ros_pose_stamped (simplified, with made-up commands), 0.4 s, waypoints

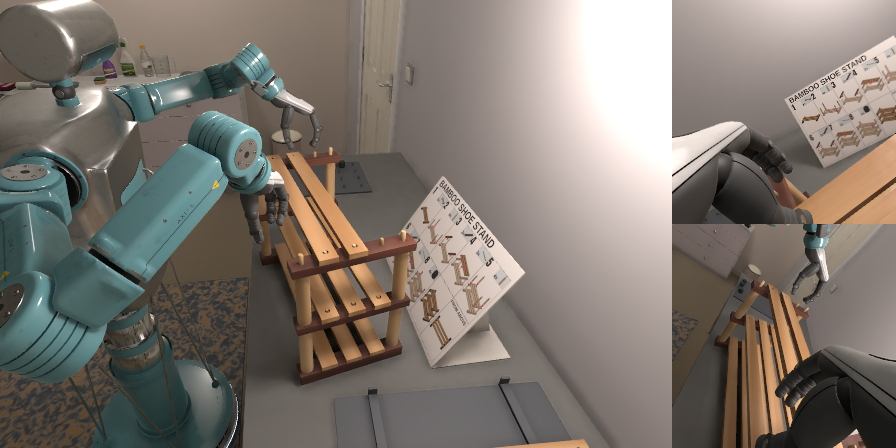R 413 -274 386, 0 1 -100, 48 88 1, 43, tips 15 17 125, 22 76 126, 4 76 125. L 522 94 387, 2 -17 -99, -99 -15 0, 43, tips 15 -18 125, 21 -76 126, 4 -76 125. Base. Camera 419 -852 767, 17 82 -55, 98 -20 0
right_pose: {position: {x: 0.4134, y: -0.2740, z: 0.3864}, orientation: {x: 0.249, y: 0.968, z: 0.003, w: 0.002}}
right_gripper: {position: 0.0434}
right_thumb: {thumb_x: 0.0149, thumb_y: 0.0174, thumb_z: 0.1247}
right_index: {index_x: 0.0216, index_y: 0.0758, index_z: 0.1255}
right_middle: {middle_x: 0.0040, middle_y: 0.0758, middle_z: 0.1254}
left_pose: {position: {x: 0.5216, y: 0.0939, z: 0.3866}, orientation: {x: 0.755, y: -0.651, z: 0.063, w: 0.055}}
left_gripper: {position: 0.0433}
left_thumb: {thumb_x: 0.0154, thumb_y: -0.0179, thumb_z: 0.1247}
left_index: {index_x: 0.0211, index_y: -0.0763, index_z: 0.1259}
left_middle: {middle_x: 0.0041, middle_y: -0.0760, middle_z: 0.1253}
base: {forward: 0.0000, left: 0.0000, turn_left: 0.000}

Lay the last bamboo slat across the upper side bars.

right_pose: {position: {x: 0.3845, y: -0.3200, z: 0.3570}, orientation: {x: 0.114, y: 0.994, z: -0.001, w: 0.000}}
right_gripper: {position: 0.0435}
right_thumb: {thumb_x: 0.0147, thumb_y: 0.0175, thumb_z: 0.1247}
right_index: {index_x: 0.0216, index_y: 0.0757, index_z: 0.1255}
left_pose: {position: {x: 0.5370, y: 0.1052, z: 0.3930}, orientation: {x: 0.755, y: -0.651, z: 0.063, w: 0.055}}
left_gripper: {position: 0.0432}
left_thumb: {thumb_x: 0.0154, thumb_y: -0.0180, thumb_z: 0.1247}
left_index: {index_x: 0.0210, index_y: -0.0764, index_z: 0.1259}
left_middle: {middle_x: 0.0041, middle_y: -0.0765, middle_z: 0.1253}
base: {forward: 0.0000, left: -0.0001, turn_left: 0.000}
